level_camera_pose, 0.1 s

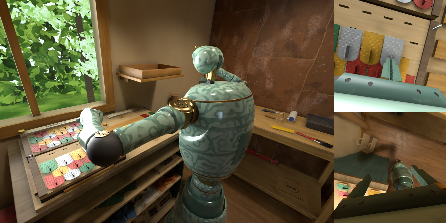R 344 326 1223, -1 100 0, 97 1 -24, 110. L -354 492 620, -23 95 22, 69 0 72, 3. Base. Camera 567, 2 40 92, 100 -6 0
R586582556499600500597501476110 L411623405477595522569500572003 B500500500

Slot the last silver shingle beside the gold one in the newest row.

L411624405477595522569500572000
